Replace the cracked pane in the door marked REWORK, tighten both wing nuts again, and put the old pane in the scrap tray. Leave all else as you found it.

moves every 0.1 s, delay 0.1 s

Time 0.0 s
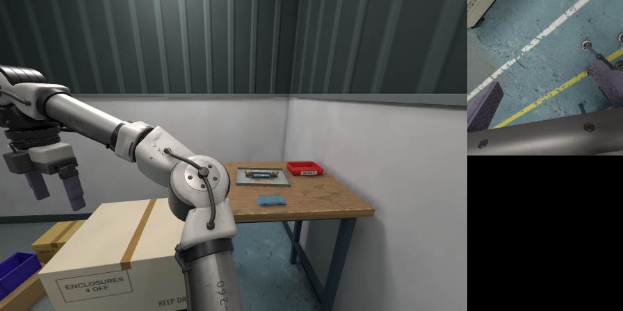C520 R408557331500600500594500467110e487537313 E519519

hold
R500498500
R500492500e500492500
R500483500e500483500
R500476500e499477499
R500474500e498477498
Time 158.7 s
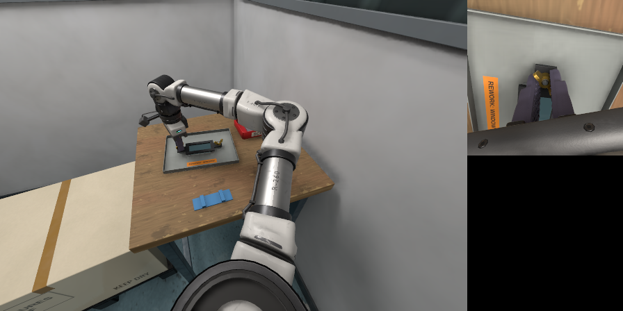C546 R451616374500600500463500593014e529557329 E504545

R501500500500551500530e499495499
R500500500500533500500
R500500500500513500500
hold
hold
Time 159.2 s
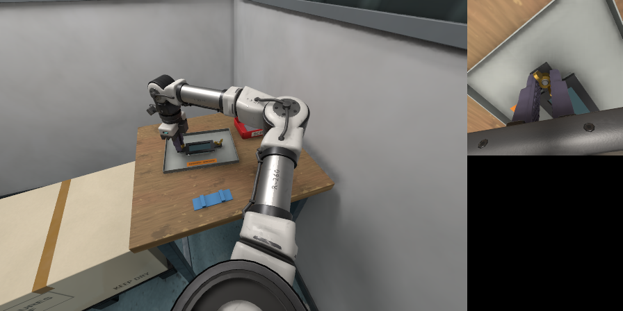C546 R451616374500600500521500598022e529555329 E504545

hold
hold
hold
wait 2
R500500500500476500500
R500500500500451500500
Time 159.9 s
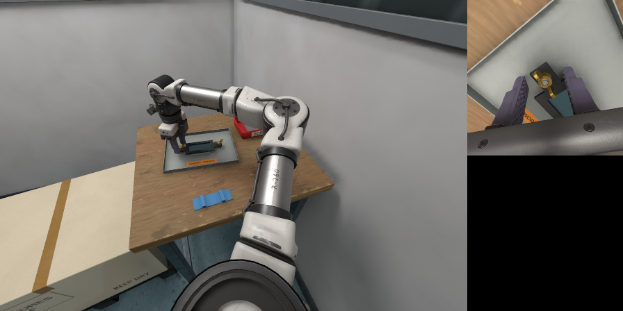C546 R451616374500600500509500600044e529555329 E504545

R500500500500440500500
R501500500500440499500
R500500500500440499500
R500500500500440500500
R500500500500440500500
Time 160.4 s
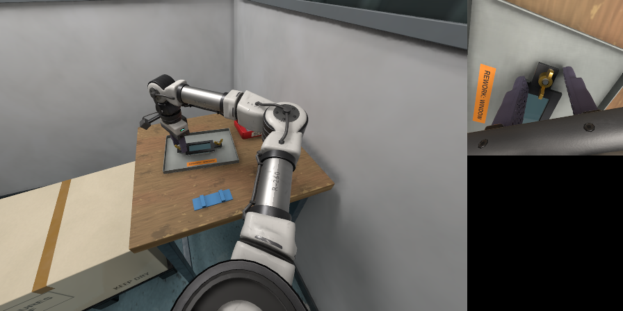C546 R451616374500600500416500554044e529560330 E504545

R500500500500440500500
R500500500500440500500
R500500500500440500500
R500500500501439500500
R500500500501439500500e501508501
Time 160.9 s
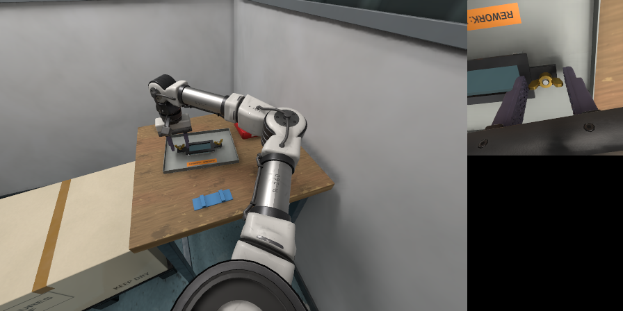C546 R451616374500600500413500450044e529563331 E504545

R500500500500440499500
R500500500500440499500
R500500500500440500500
R500500500500440500500
R500500500500440500500
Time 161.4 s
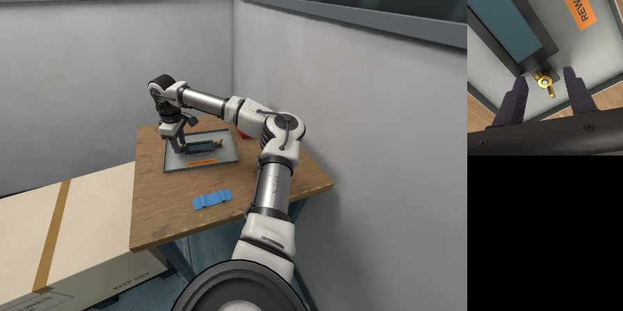C546 R451616374500600500504500400044e529566331 E504545

R500500500500440499500
R500500500500440499500
R500500500500439500500
R500500500500439500500e500508501
R500500500500440500500
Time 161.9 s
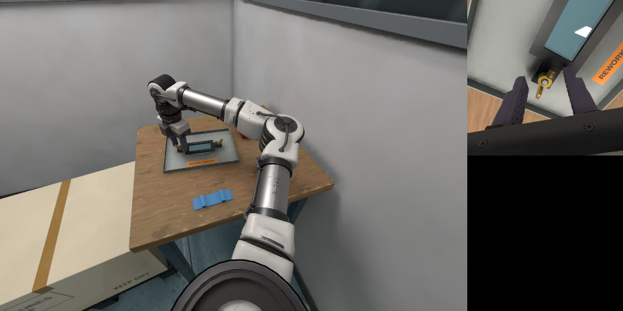C546 R451616374500600500591500458044e529568331 E504545

R500501500500440499500
R500500500500440499500
R500500500500440500500
R500500500500442500500
R500500500500455500500
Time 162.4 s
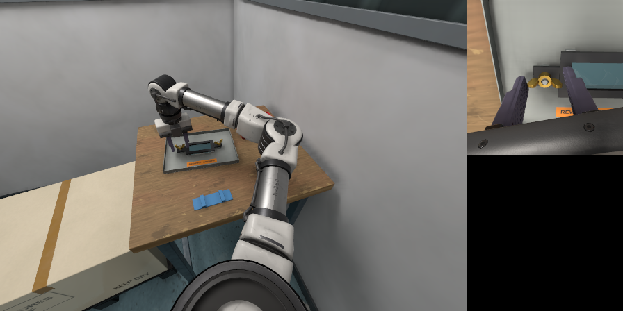C546 R451616374500600500580500560044e529570332 E504545

R500500500500471500460
R500500500500486500460
R500500500500495500460
R500500500500499500466
hold
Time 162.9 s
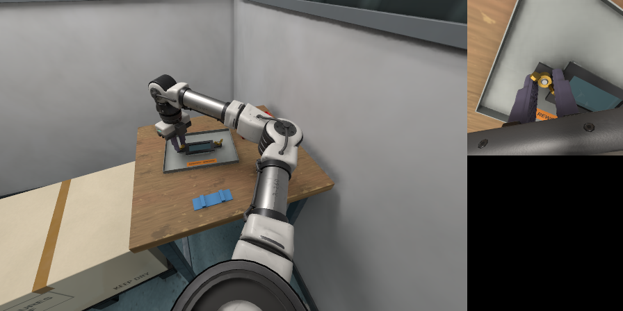C546 R451616374500600500560500580014e529570332 E504545

R500500500
R500500500500505500500
R500500500500525500500
R500500500500548500500
R500500500500560500500e500500500
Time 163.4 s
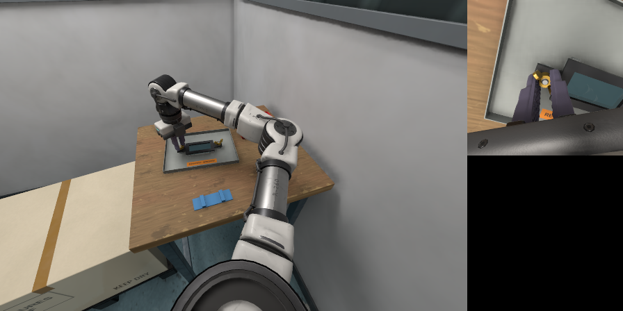C546 R451616374500600500584500554014e529569332 E504545

R500500500500562500500
R500500500500562500500
R500500500500562500500
R500500500500562501500
R500500500500562501500
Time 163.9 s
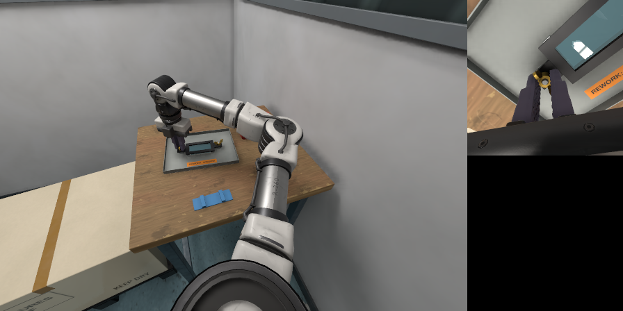C546 R451616374500600500585500448014e529568331 E504545

R500500500500562501500
R500500500500562500500
R500500500500562500500
R500500500500562501500e502499499
R501500500500562501500
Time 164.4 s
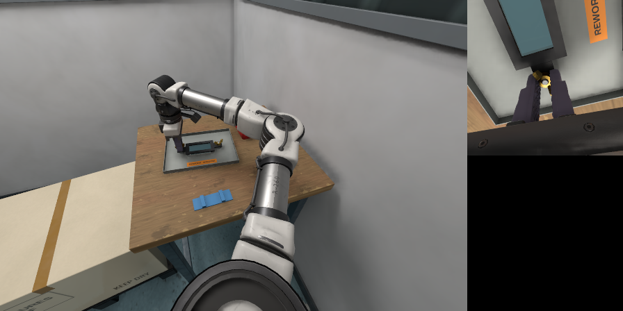C546 R451616374500600500490500401014e529566331 E504545

R501500500500562500500
R500500500500562500500
R500500500500562500500
R500500500500562500500
R500500500500562501500
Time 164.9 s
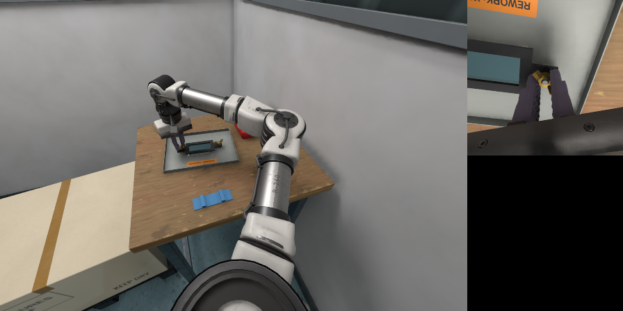C546 R451616374500600500406500466014e529563331 E504545

R500500500500562501500e501496499
R500500500500562500500
R500500500500562500500
R500500500500562501500
R500500500500562501500
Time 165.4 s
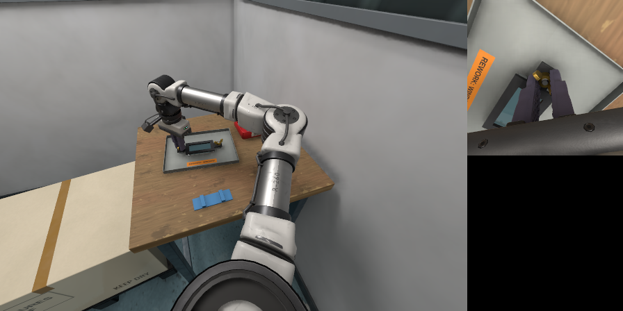C546 R451616374500600500429500570014e529559330 E504545

R500500500500562501500
R500500500500562500500
R500500500500558500530e499494499
R500500500500537500500
R500500500500515500500
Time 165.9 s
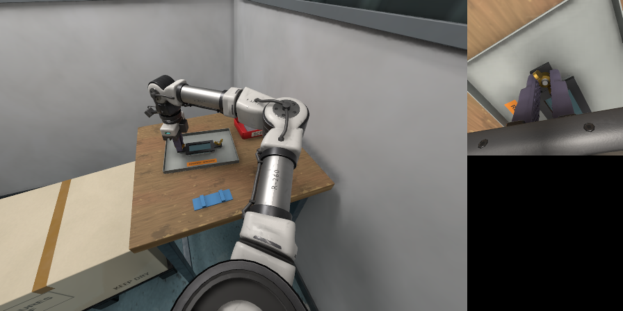C546 R451616374500600500519500598019e529556329 E504545

hold
hold
hold
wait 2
R500500500500475500500
R500500500500451500500
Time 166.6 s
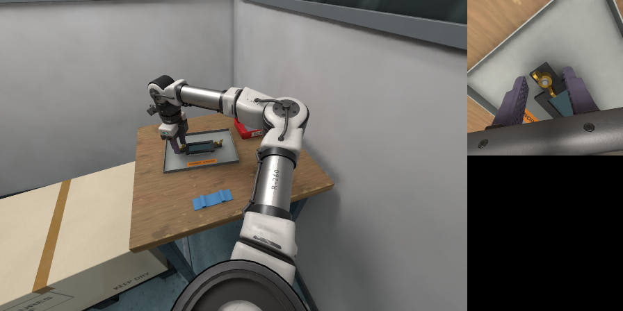C546 R451616374500600500518500598044e529556329 E504545

R500501500500441500500
R500500500500440500500
R500500500500439500500
R500500500500440500500
R500500500501440500500
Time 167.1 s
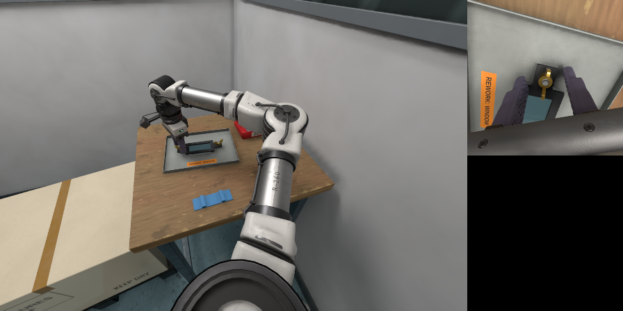C546 R451616374500600500422500563044e529560330 E504545

R500500500501440500500
R500500500500440499500e499510502
R500500500500440499500
R500500500500439500500
R501500500500439500500
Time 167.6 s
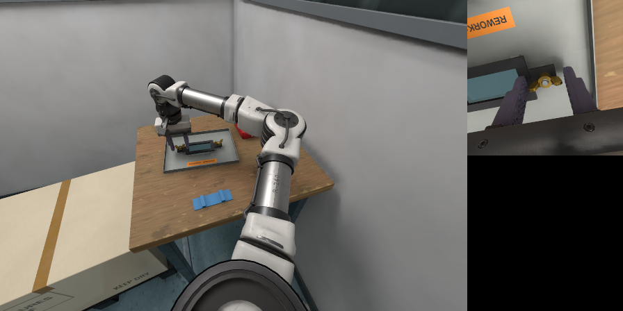C546 R451616374500600500408500460044e530564331 E504545

R500500500500440500500
R499500500500440500500
R500500500500440500500
R500500500500440499500
R500500500501440499500
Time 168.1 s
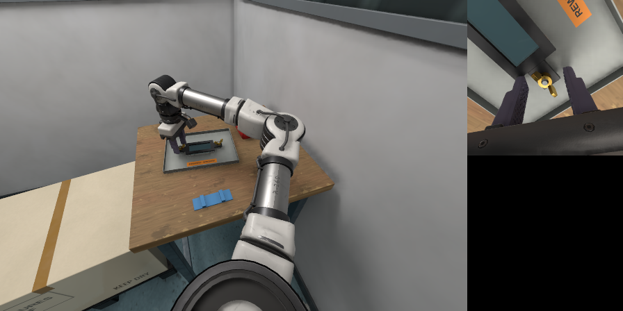C546 R451616374500600500493500400044e529566331 E504545

R500500500500439500500
R500500500500439500500
R500500500500440500500
R500500500500440500500
R500500500500440499500e499507501
